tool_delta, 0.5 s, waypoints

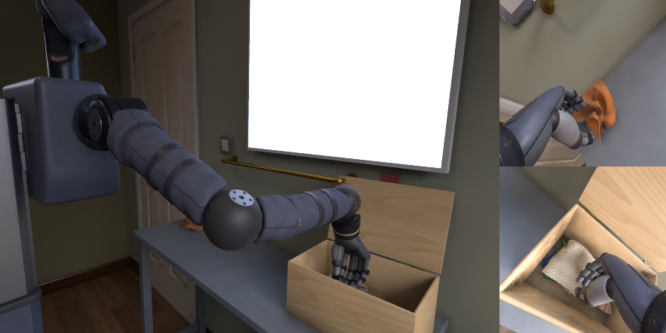R 230 393 664, -23 95 -23, 67 33 67, 8, tips 15 35 124, 21 58 125, 4 59 126, -13 59 122, -28 61 109. L -307 353 1291, 6 100 4, -86 7 -51, 51, tips 15 -13 125, 21 -80 125, 4 -80 125, -13 -81 121, -28 -82 109. Camera 506, 0 15 99, 100 -1 0

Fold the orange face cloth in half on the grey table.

R501504518500500499501t500500500i500501501m500499499r500500500l500500500 L500500500500500500501t500500500i500500500m500501500r500500500l500501500
